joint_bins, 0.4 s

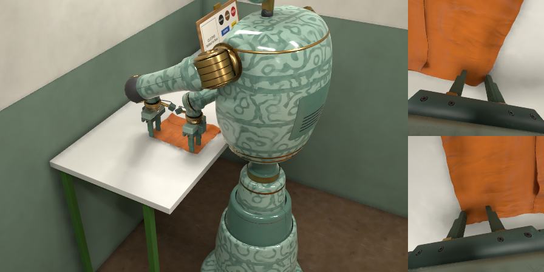R joints 40 -2 -83 83 71 -109 102, 288 79 17, -1 0 -100, 26 -97 0, 44. L joints 68 19 -101 67 94 -75 -89, 485 122 17, 0 0 -100, -27 96 0, 41. Torso joints 420. Base. Camera -742 1105 1075, 57 -59 -57, -72 -69 0

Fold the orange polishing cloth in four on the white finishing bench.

127 127 127 124 125 132 125 95 126 127 128 125 127 130 126 96 128 128 128 128
